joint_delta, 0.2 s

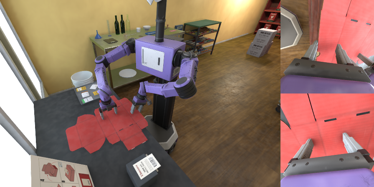R joints 69 29 92 87 -78 -97 16, 511 -95 15, 0 0 -100, -95 31 0, 94. L joints 90 28 58 127 -115 -78 29, 365 38 21, 38 -12 -92, 87 -29 39, 56. Torso joints 765. Base. Camera 908 563 763, -60 -52 -61, -65 76 -2

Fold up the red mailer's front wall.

R491494496489488511493501 L556505538482645517411499 T498 B500500500
